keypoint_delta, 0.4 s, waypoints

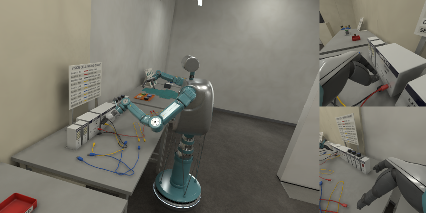R -52 462 2025, 9 74 -66, -99 0 -13, 96, tips 15 -12 123, 21 106 124, 4 106 125. L -329 590 1247, -59 80 13, 23 0 97, 0, tips 15 -38 124, 16 -56 125, 6 -43 74. Base. Camera 694, 5 31 95, 99 -14 0

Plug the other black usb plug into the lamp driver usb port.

R500500500t500500500i500500500m500500500 L506495486527508525516507530t500500500i500500500m500500500 B500500500
